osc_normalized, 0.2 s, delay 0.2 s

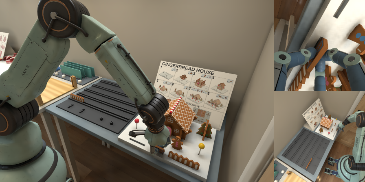R 188 -466 56, 29 -5 -95, 95 -13 30, 3, tips 0 -14 146, 6 5 143, -6 5 143. Base. Camera -267 -554 573, 81 33 -49, 39 -92 1

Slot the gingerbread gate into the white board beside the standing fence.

[0.005, 0.003, -0.016, 0.022, 0.105, -0.001, 1.00, 0.000, 0.000, 0.000, -0.006, 0.006, 0.000, 0.000, 0.000, 0.000, 0.000, 0.000, 0.000]
